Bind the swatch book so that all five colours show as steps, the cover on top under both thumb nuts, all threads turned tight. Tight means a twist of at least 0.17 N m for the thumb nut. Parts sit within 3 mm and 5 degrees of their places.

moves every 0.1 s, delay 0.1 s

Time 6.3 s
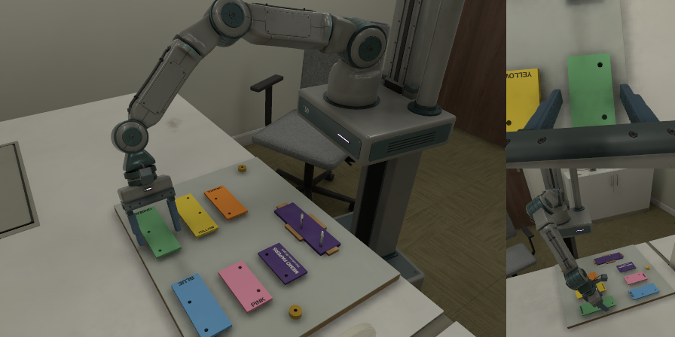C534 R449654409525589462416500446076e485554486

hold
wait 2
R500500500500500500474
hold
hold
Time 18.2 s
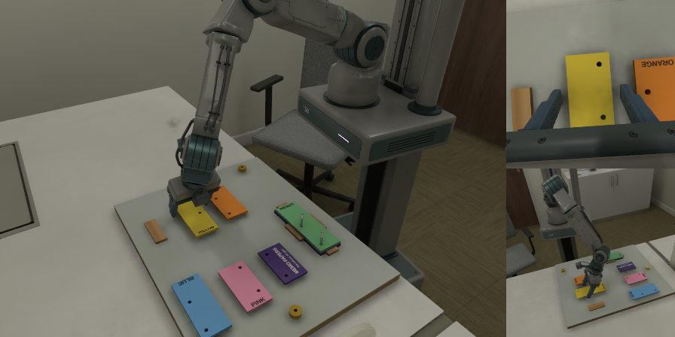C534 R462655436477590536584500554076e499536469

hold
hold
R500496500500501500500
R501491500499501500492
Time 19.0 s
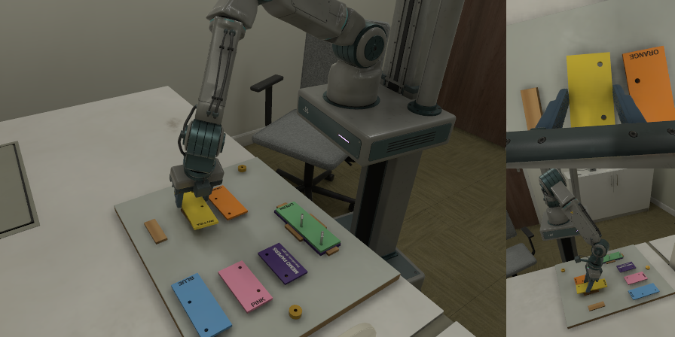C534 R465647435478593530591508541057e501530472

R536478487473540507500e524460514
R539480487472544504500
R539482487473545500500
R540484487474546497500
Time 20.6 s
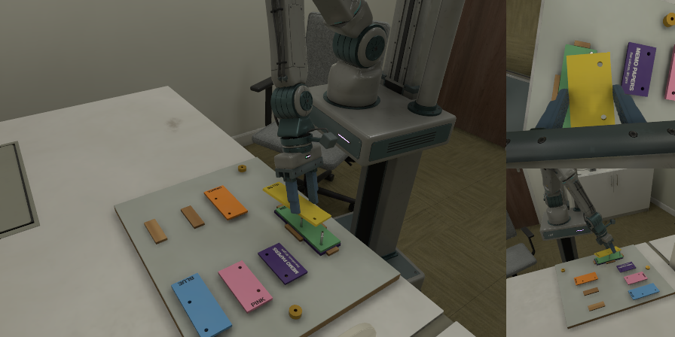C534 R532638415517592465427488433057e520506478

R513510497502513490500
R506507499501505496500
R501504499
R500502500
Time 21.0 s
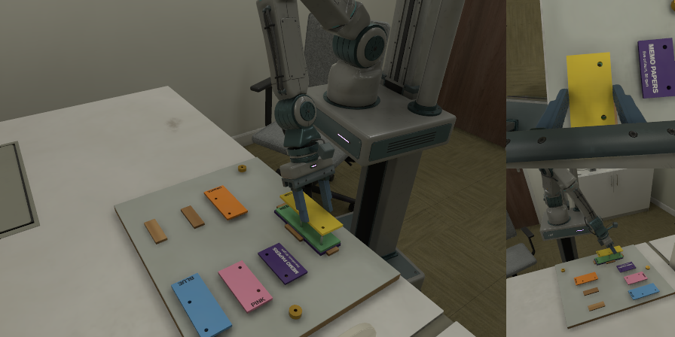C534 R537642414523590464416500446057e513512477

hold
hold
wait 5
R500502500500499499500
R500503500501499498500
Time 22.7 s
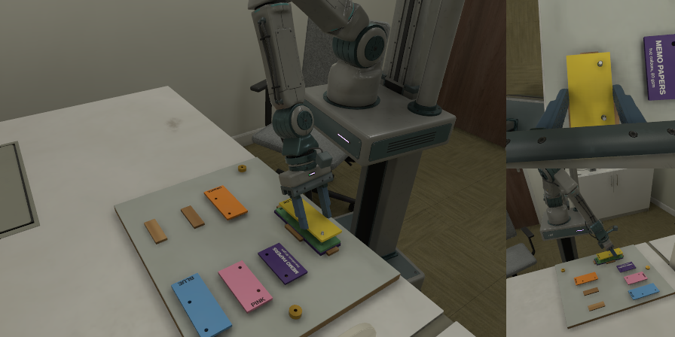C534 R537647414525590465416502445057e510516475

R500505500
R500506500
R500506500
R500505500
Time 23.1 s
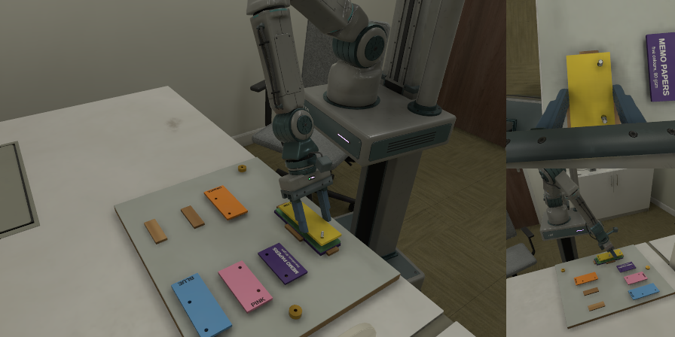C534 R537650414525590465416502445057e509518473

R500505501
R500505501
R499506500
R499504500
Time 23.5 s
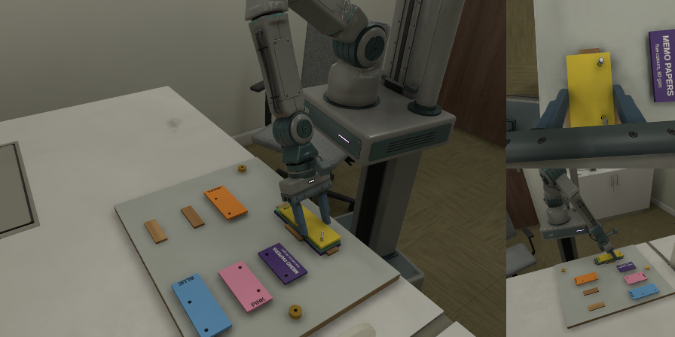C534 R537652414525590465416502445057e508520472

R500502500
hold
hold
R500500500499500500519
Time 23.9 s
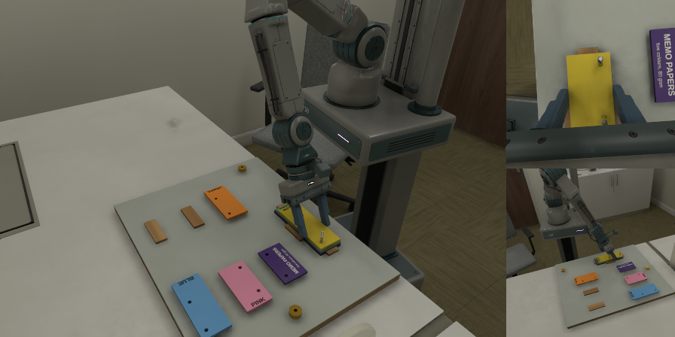C534 R537653414525591465416502445057e508521472

hold
hold
hold
R500498500
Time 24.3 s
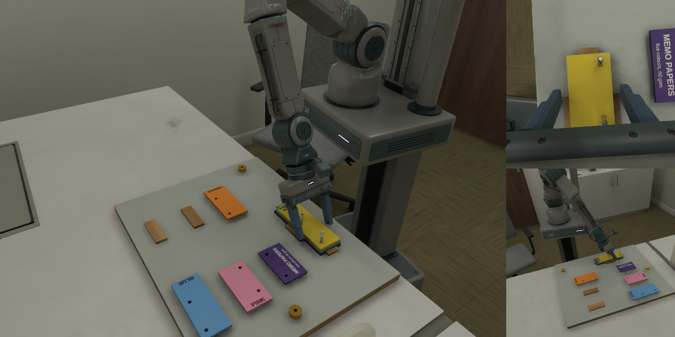C534 R537653414525590465416501445076e507521472

R499494499
R494490495
R486487488
R477489479
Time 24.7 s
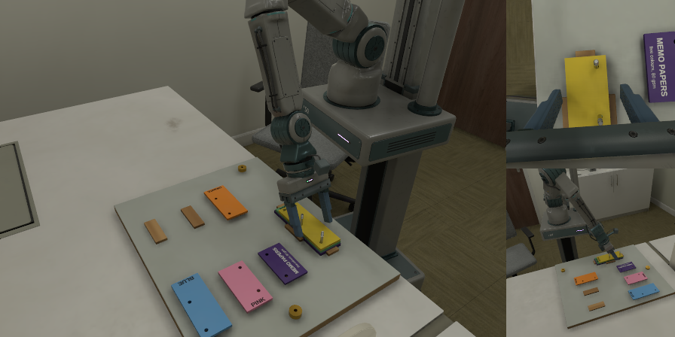C534 R535650412525590465416501445076e508520473

R469494471e498505496
R464497467499500499500e494512494
R461498466e494515491
R462498465e495516489
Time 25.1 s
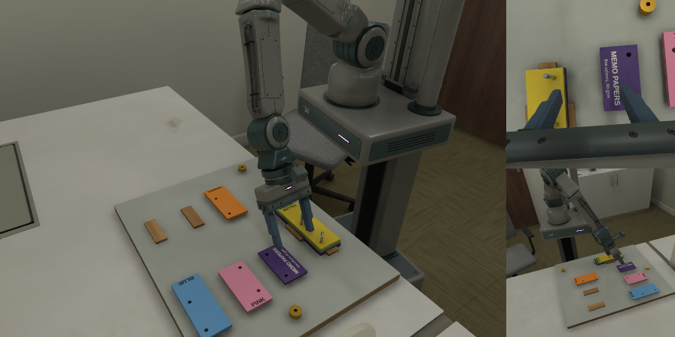C534 R522647400526590464416502445076e508521471

R462499465e495519487
R461499465499501500500e495521487
R462499465e495523486
R462499465
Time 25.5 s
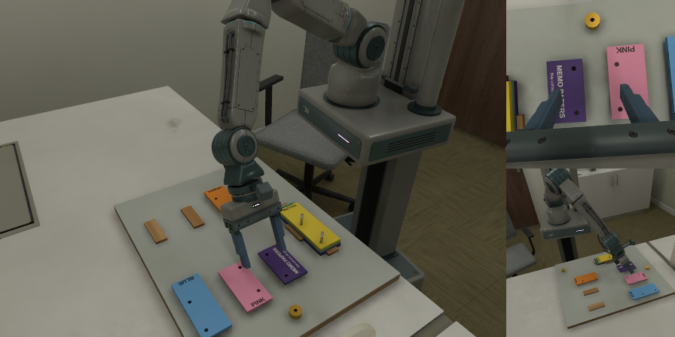C534 R506647385526589463416502445076e506529466

R462499465499500501500
R462499465
R463498465
R466500469499501500500
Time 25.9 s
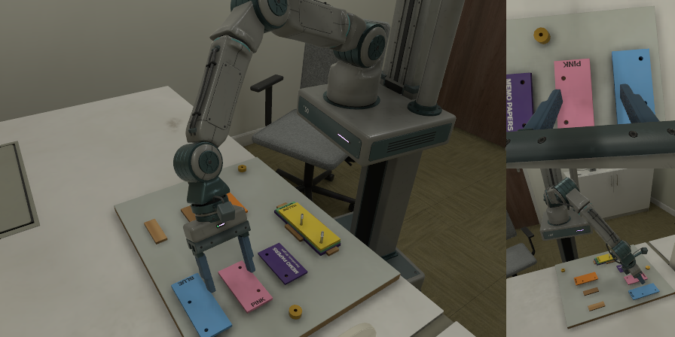C534 R490647370526589463416501445076e505541459

R473504475498501500500
R482506484
R491506492
R497504498
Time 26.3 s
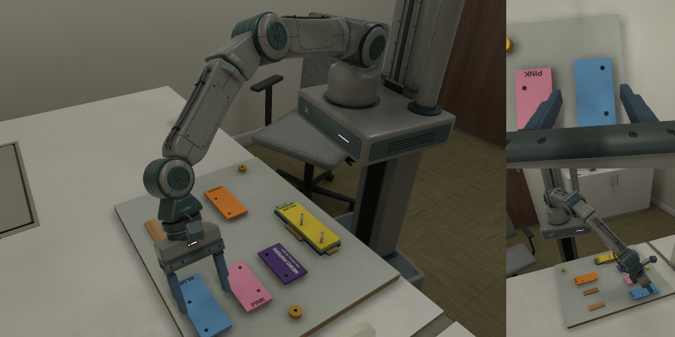C534 R480648361526589461416501446076e505556452

R499501500
hold
hold
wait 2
R500505500
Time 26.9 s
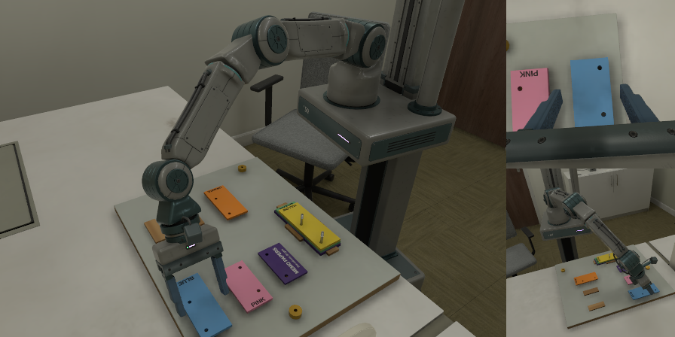C534 R479649361525589461416500446076e505557452

R499510500
R499512500
R500510500
R501507500
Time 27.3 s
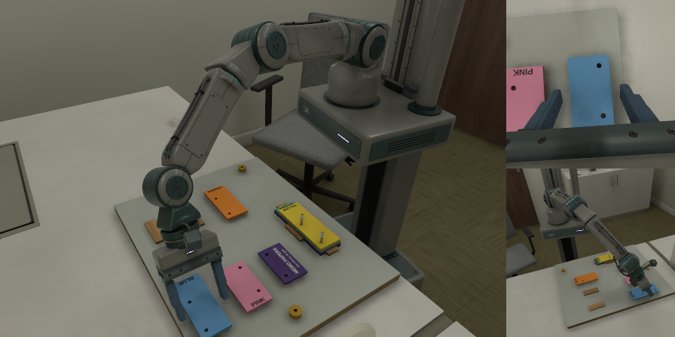C534 R479653361525589461416500446076e505560451

R500505500
hold
hold
hold
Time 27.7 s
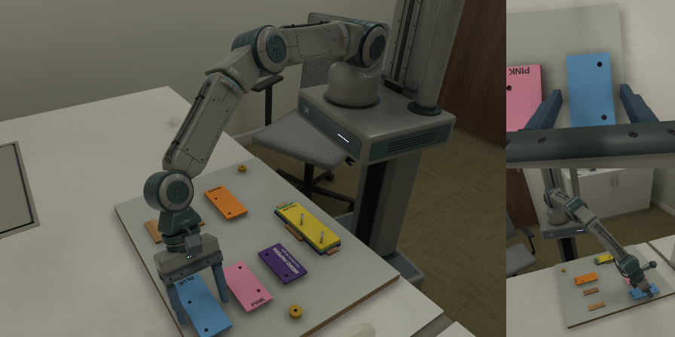C534 R479655361525589461416500446076e505562451

hold
R500500500500500500474
hold
hold
hold
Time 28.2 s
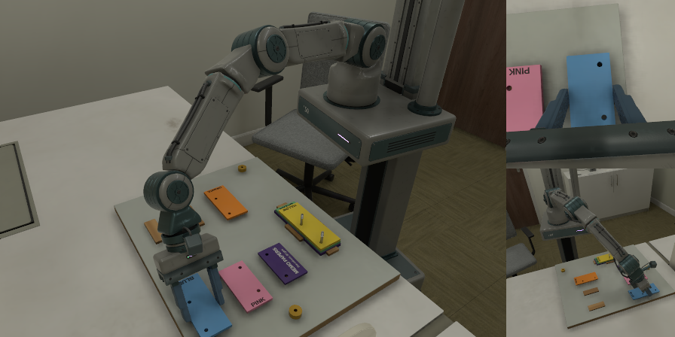C534 R479655361525589461416500446057e505562451

R500499501
R501495501500500500492
R502489502
R509485508
R517483516
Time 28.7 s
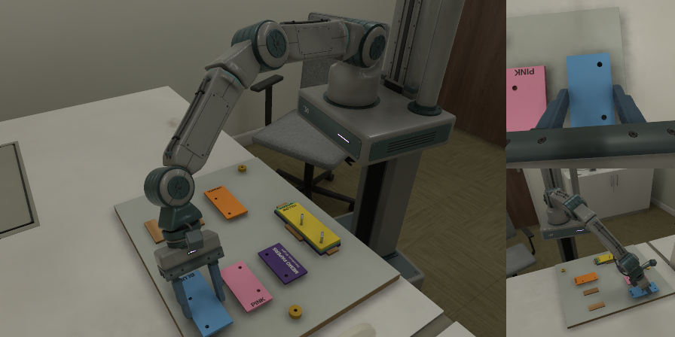C534 R480652362525589461416500446057e505559451

R526485526
R534488532e498456523
R538491535
R539492536
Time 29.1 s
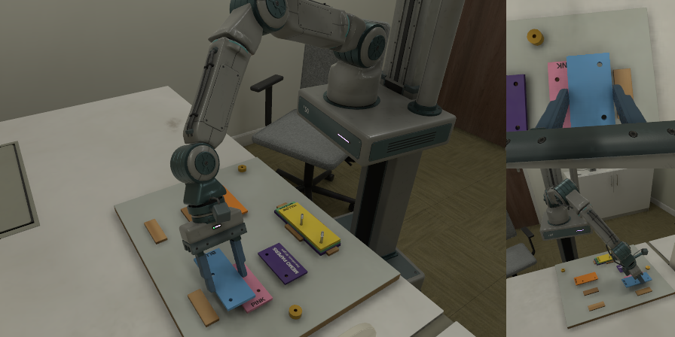C534 R492646373525589461416500446057e504542459

R540493536
R540493536
R540493536
R539493536
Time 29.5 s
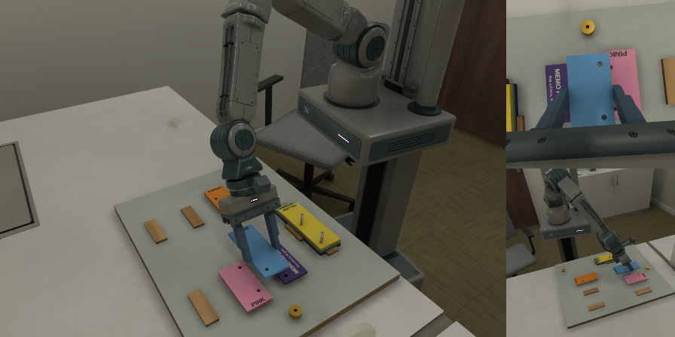C534 R508643388525589461416500446057e506527468

R539493536
R539493536
R539493535
R537494533
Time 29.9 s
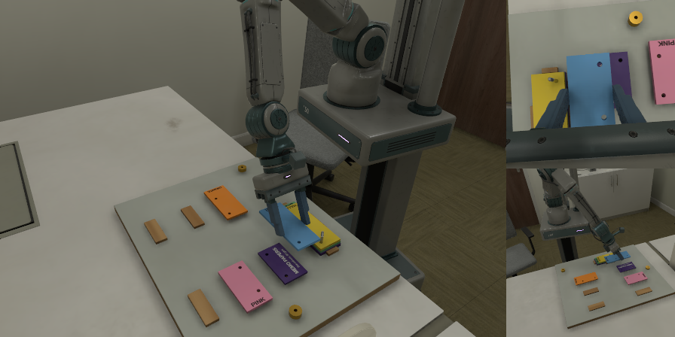C534 R525640403525589461416500446057e509516475

R530497527
R522501520
R512507511
R505509504
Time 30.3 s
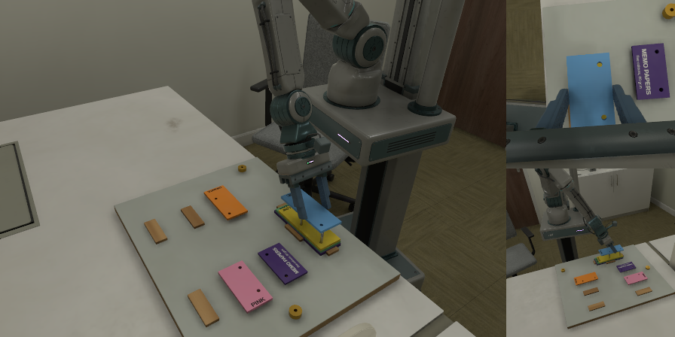C534 R537639413525589461416500446057e511512480

R501508501
R500505500
R500503500
hold
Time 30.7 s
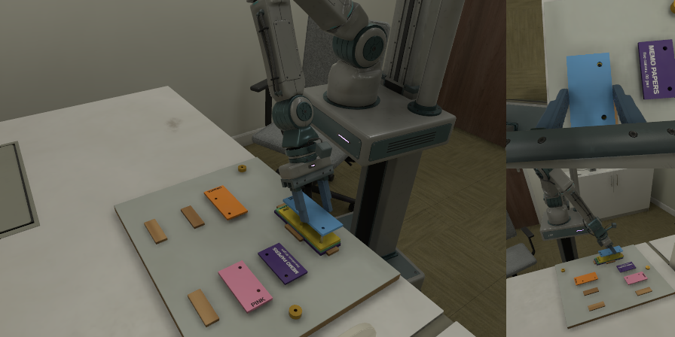C534 R537642414525589461416500446057e509514479

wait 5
R500500500
R500501500
R500503500
R500504500
R500505500
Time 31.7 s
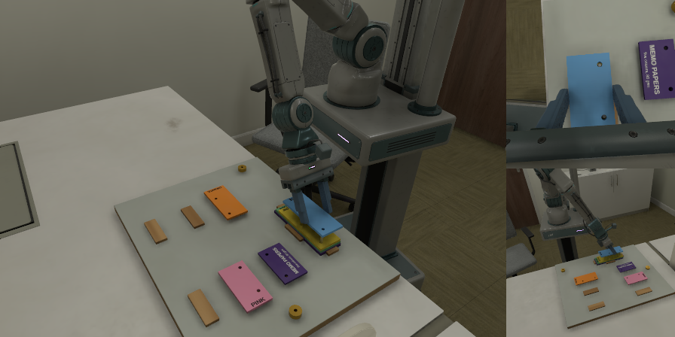C534 R537643414525589461416500446057e509515479

R500505500
R500505500
R500505500
R500505500
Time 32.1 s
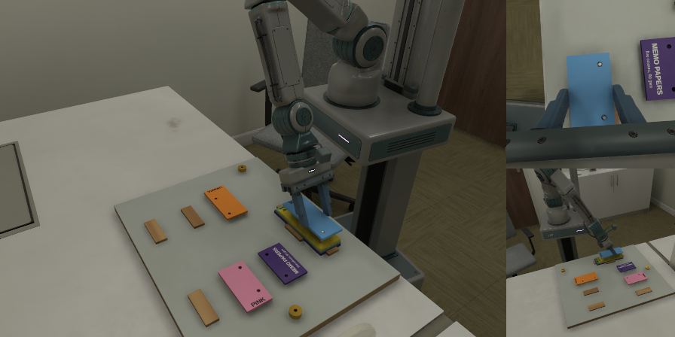C534 R537645414525589461416500446057e508517478

R499505500
R499505501
R500506501
R500506501
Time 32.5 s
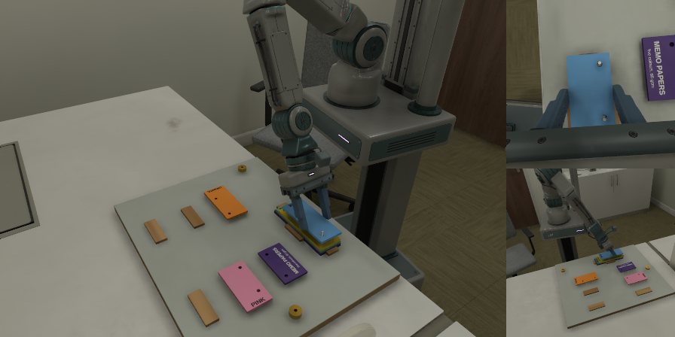C534 R537648414525589461416500446057e506519477

R500505500
R500505500
R500505500
R500504500
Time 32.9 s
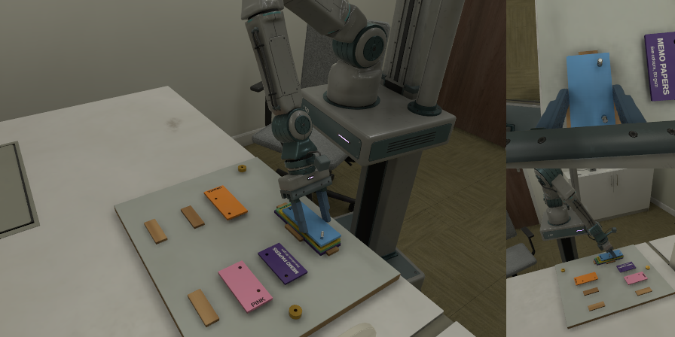C534 R537650414525589461416500446057e505521476

hold
hold
R501500500500500500519
hold
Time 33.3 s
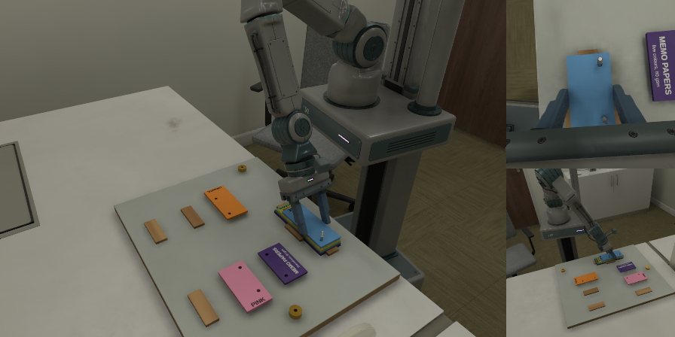C534 R537651414525589461416500446057e505522476

R500500500
hold
R500499500
R499495501
R497491502
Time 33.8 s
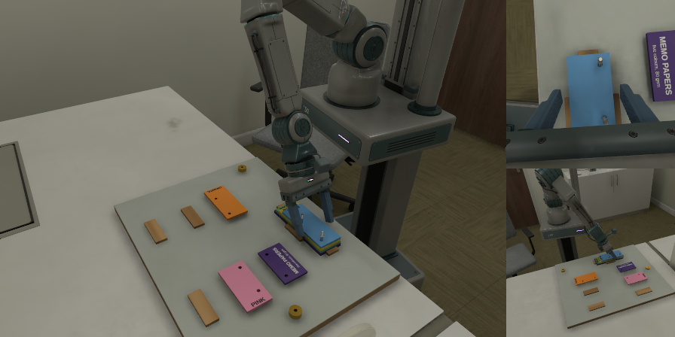C534 R537651414525589461416500446076e505522476

R488488506
R478487511
R466491518501500501500
R458497522
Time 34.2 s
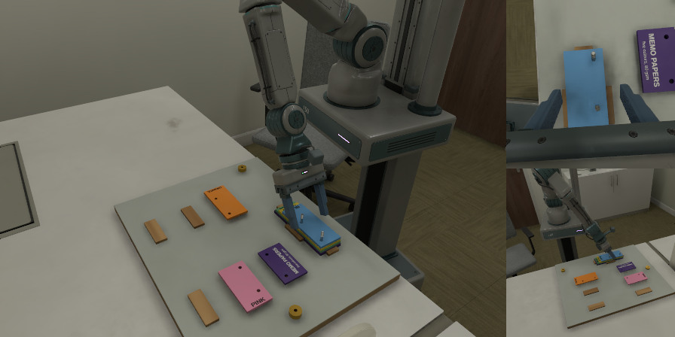C534 R533646416525589461416500446076e505518481

R453500524501500501500
R452501525502500500500e486504530
R452501526e487505529
R452502525501500501500e489505526
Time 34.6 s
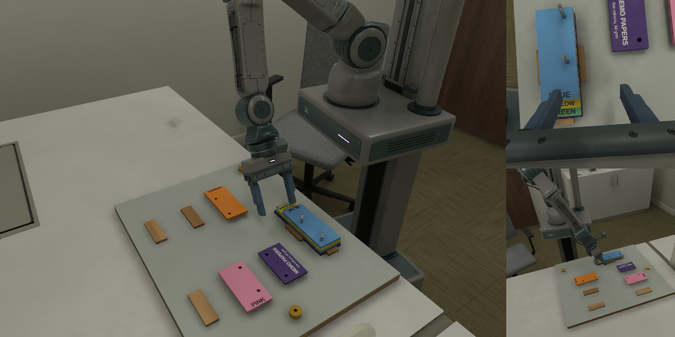C534 R514646426524590463416500446076e500517493

R452501525501500501500e491505523
R454502524502500501500e491506521
R461504520e492508516
R471507515501500501500e492509510
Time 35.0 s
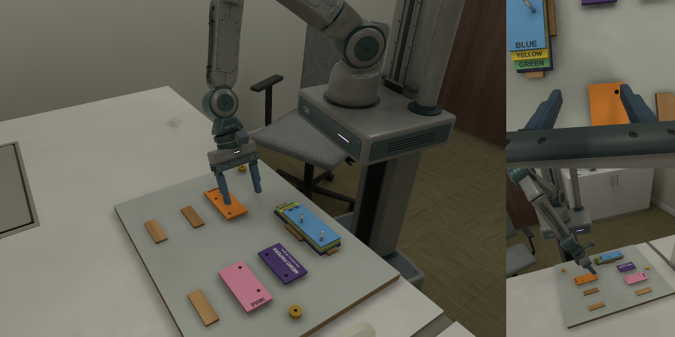C534 R494646436523590464416501446076e496520504

R484507508
R494506503
R498504501
hold
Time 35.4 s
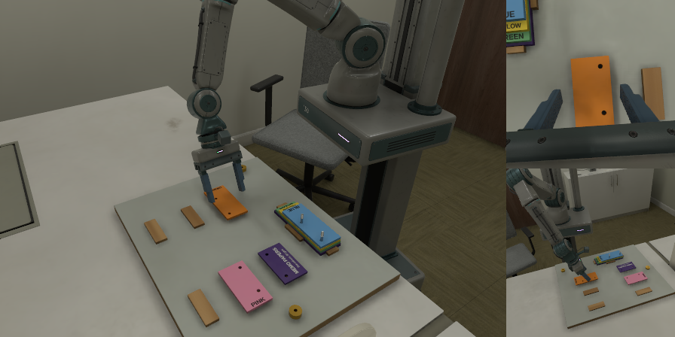C534 R485649441523591465416500446076e493523507

hold
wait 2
R500504499
R500508499
R500511499
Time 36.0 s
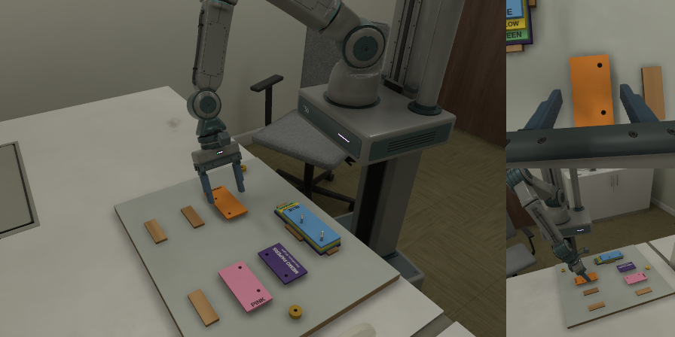C534 R485650441523591465416500446076e493524506

R500510499
R500507500
R500504500
hold
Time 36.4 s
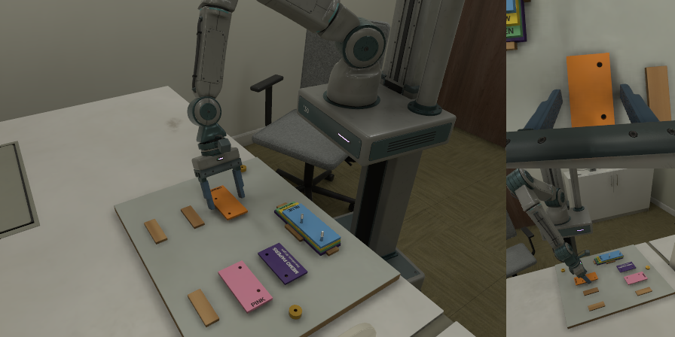C534 R485654440523591465416500446076e491527505

hold
hold
R500500500500500500474
hold
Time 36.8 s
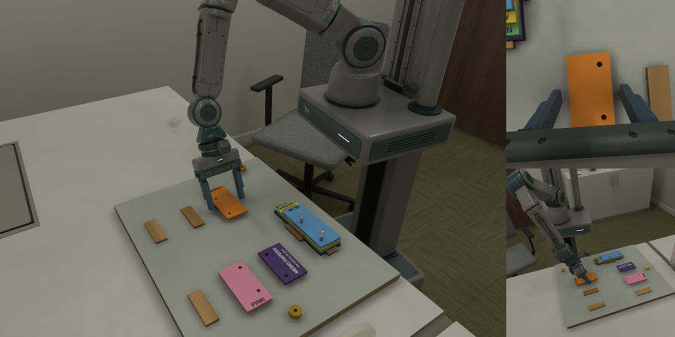C534 R485654440523591465416500446071e491527505

hold
hold
R500497500500500500492
R500491500
R501482500
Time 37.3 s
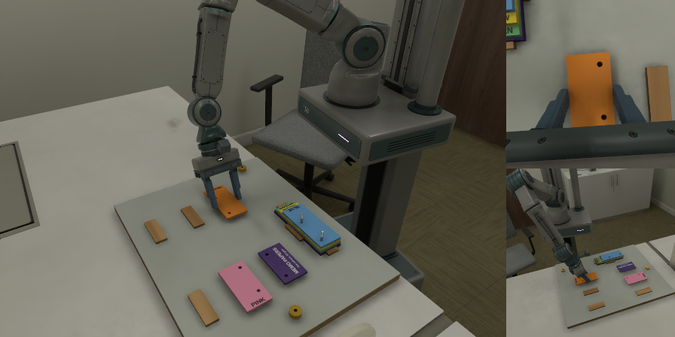C534 R485654440523591465416500446057e491527505

R502473500
R509470496
R520475490
R533484483
